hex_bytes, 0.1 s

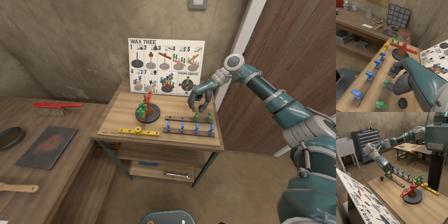R 133 415 384, -10 93 -36, -99 -6 12, 18, tips 15 31 125, 24 64 125, 7 63 126, -10 40 66, -22 39 60. Camera 1374, 0 75 66, 100 0 0

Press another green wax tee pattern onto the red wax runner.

7ED7FC82D800800800D0A800800800800800800800800800800800800800800800
